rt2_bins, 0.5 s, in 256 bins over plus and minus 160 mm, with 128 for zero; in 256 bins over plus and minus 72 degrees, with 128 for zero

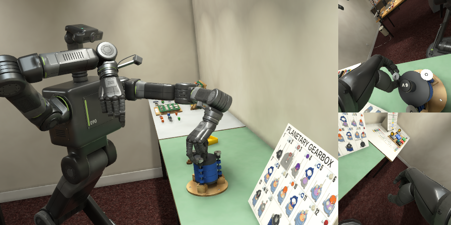R 415 -241 352, 0 0 -100, 70 -71 0, 21, tips 15 22 124, 15 72 126, 6 44 74, -10 40 66, -22 39 59. L 530 7 139, 0 0 -100, 44 90 0, 19, tips 15 -28 124, 24 -61 125, 6 -63 125, -10 -43 56, -22 -42 50. Base. Camera 1139 -1040 628, -55 80 -24, 84 53 -12

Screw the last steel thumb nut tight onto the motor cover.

0 128 128 128 128 128 128 198 128 128 128 128 128 128 128 128 128 128 128 128 128 128 128 129 129 128 129 128 209 184 128 135 129 129 124 129 128 124 129 128 128 128 128 128 128 128 128 128
